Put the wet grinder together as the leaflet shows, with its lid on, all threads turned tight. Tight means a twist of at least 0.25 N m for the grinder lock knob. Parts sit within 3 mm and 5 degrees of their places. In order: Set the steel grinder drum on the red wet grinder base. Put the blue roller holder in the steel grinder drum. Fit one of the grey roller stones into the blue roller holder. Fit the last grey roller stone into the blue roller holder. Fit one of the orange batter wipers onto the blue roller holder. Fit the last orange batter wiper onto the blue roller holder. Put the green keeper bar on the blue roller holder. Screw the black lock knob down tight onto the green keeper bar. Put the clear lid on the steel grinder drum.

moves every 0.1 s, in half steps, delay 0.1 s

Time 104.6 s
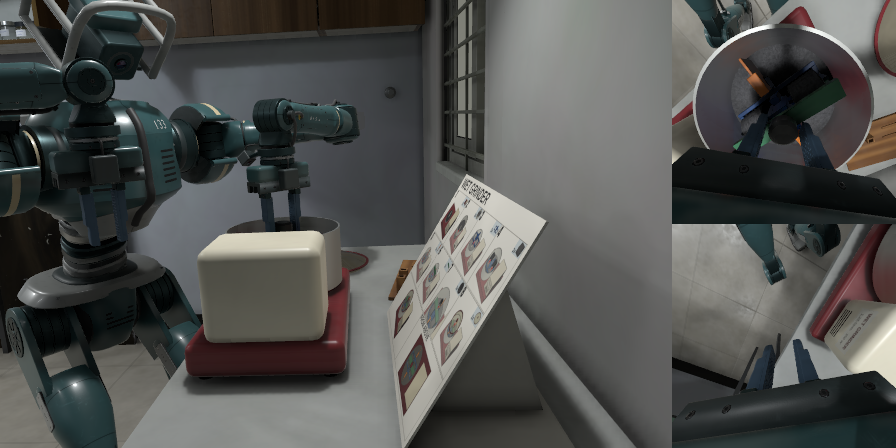C512 R414540432500600500580500560026e351491390 L469555493502600499571499570045e499506562

L500500500500384500500e500490497
L500500500500384500500
L500500497500382500500
L500500497499384501500
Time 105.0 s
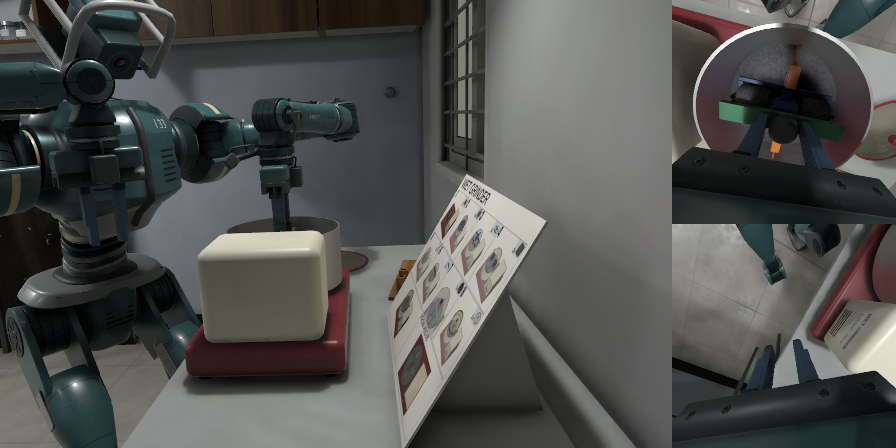C512 R414540432500600500580500561026e351491390 L469555493502600501495499600045e499504561

L500500500499386501500e497488500
L500500500500400500483
L500500500500478500500
L500500500500560500500
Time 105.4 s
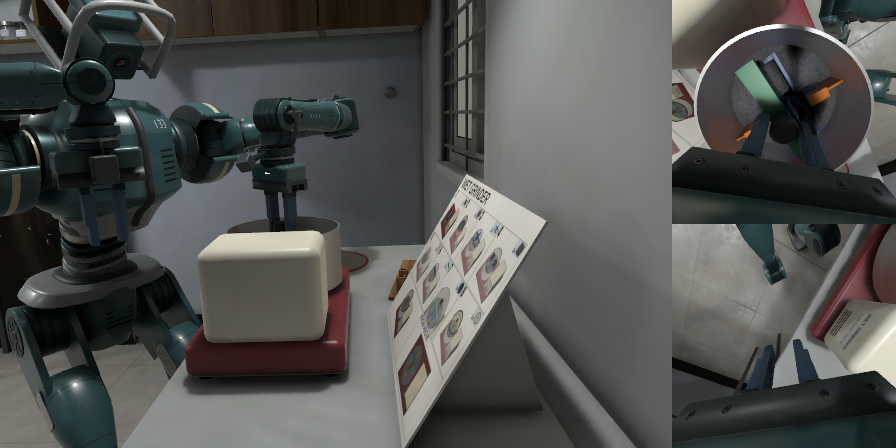C512 R414540432500600500580500560026e351491390 L469555493501600502430499571035e499502561

L501500501500608500500
L501500501500616500500
L501500501500616500493e500502506
L501500501500618500504
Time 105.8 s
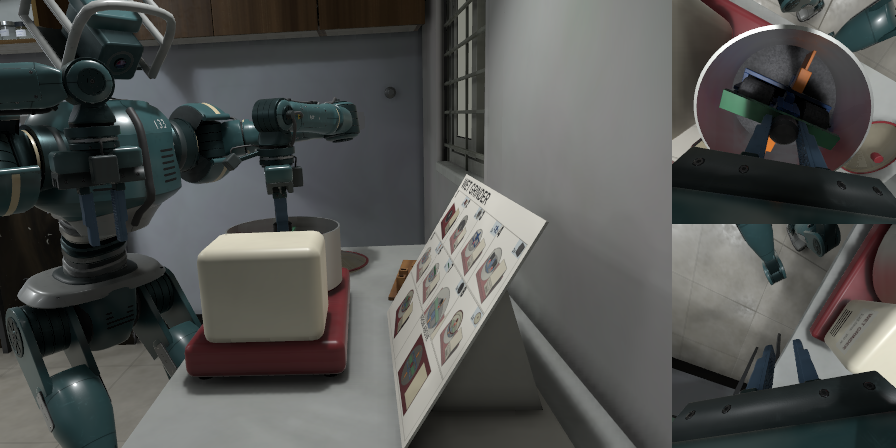C512 R414540432500600500580500560026e351491390 L469555493502600501495499600034e499504561

L501500501500618500500
L501500501500618500500
L501500501500614500500
L501500501500614500500e500506506
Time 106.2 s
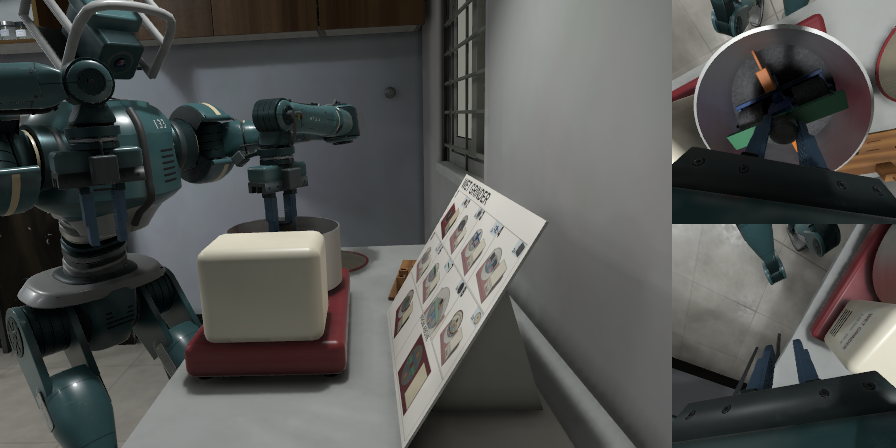C512 R414540432500600500580500560026e351491390 L469555493502600500572499570034e499506562

L501500501500616500500
L501500501500618500500
L503500500500618500500e500506503
L503500500500616500500
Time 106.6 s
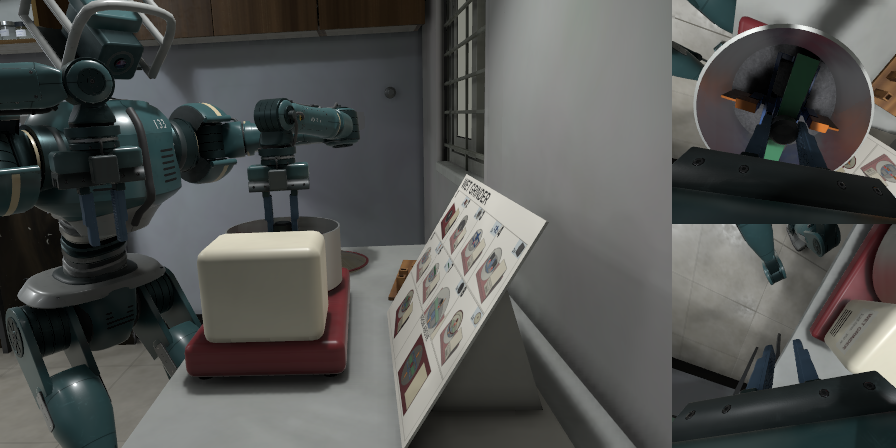C512 R414540432500600500580500560026e351491390 L469555493501600499600499493034e499508562

L503500500500614500500
L503500500500616500500e500504500
L503500500500616500500
L503500500500616500500
